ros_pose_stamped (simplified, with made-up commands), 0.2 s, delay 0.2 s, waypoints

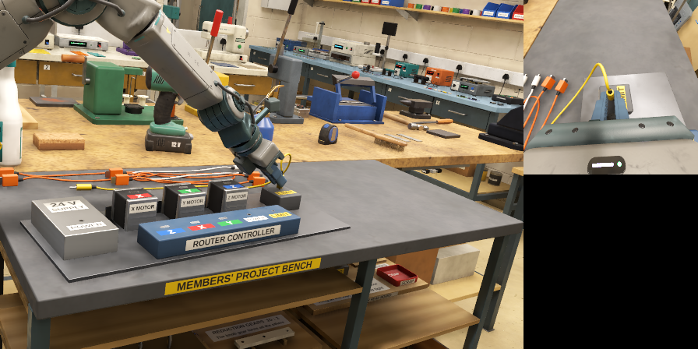R 809 20 64, 74 5 -67, 8 -100 2, 12. Base. Camera 110 -858 398, 58 77 -28, 82 -56 15
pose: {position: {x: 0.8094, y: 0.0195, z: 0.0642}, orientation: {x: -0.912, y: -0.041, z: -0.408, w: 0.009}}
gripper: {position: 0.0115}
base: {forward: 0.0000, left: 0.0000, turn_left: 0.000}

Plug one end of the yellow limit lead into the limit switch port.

pose: {position: {x: 0.8110, y: 0.0197, z: 0.0479}, orientation: {x: -0.913, y: -0.041, z: -0.405, w: 0.008}}
gripper: {position: 0.0000}
